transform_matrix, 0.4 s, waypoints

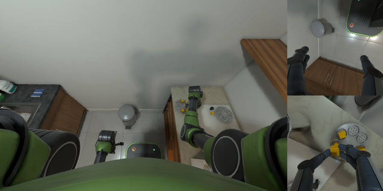R 473 -411 912, 3 2 -100, 81 59 3, 17, tips 0 -18 145, 12 16 147, -12 16 147. L 173 231 923, 28 9 -96, -96 -6 -28, 126, tips 0 75 145, 12 -74 147, -12 -74 147. Base. Camera 98 1 1791, 50 1 -87, 3 -100 0
right matrix: -0.589 0.808 0.028 0.473 0.808 0.589 0.015 -0.411 -0.004 0.032 -0.999 0.912; gripper: 0.017; thumb: 0.000 -0.018 0.145; index: 0.012 0.016 0.147; middle: -0.012 0.016 0.147
left matrix: 0.088 -0.957 0.275 0.173 -0.994 -0.065 0.092 0.231 -0.070 -0.282 -0.957 0.923; gripper: 0.126; thumb: 0.000 0.075 0.145; index: 0.012 -0.074 0.147; middle: -0.012 -0.074 0.147
base: 0.000 0.000 0.000

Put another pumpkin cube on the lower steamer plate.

right matrix: -0.593 0.805 0.029 0.550 0.805 0.593 0.021 -0.347 -0.001 0.036 -0.999 0.906; gripper: 0.002; thumb: 0.000 -0.008 0.142; index: 0.012 0.007 0.144; middle: -0.012 0.008 0.144
left matrix: 0.088 -0.957 0.277 0.173 -0.994 -0.065 0.091 0.231 -0.069 -0.283 -0.957 0.923
base: 0.000 0.000 0.001
